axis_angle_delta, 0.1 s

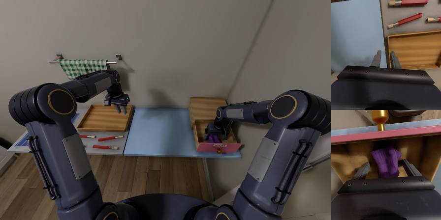R 480 -280 814, 0 0 -100, 0 100 0, 96. L 557 266 952, 0 -1 -100, 18 98 -1, 26. Base. Camera 55 2 1482, 70 2 -71, 3 -100 0

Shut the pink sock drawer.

right position: 0.1 0.0 3.3; rotation: 0.08 -0.96 -0.28 0.2
left position: 0.0 0.0 0.0
base: 0.0 0.0 0.0
